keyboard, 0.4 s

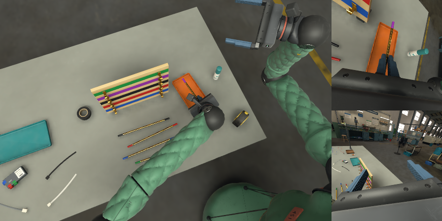R 197 573 477, -95 12 29, 23 -38 90, 110. L 132 964 387, -13 75 65, 81 -30 51, 7. Camera 1063, -1 94 33, 100 1 0

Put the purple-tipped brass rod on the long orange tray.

L> d2 f27 w18 k2 e1 j3 x7
